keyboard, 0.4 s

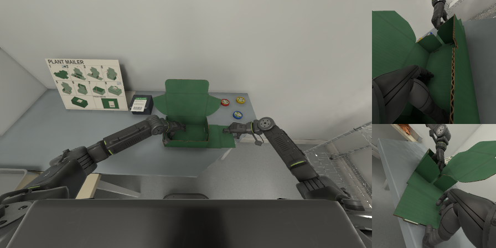R 250 634 348, -19 98 8, -92 -21 33, 31, tips 12 9 91, 13 70 91, 5 36 62, -8 34 56, -18 33 50. L -48 626 352, 2 100 3, -81 3 -58, 81, tips 13 10 103, 18 -89 104, 3 -91 105, -11 -90 102, -23 -88 86. Base. Head 0 56. Camera 639, 0 83 56, 100 0 0

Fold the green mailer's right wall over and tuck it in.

R> d13 r8 s1 j1
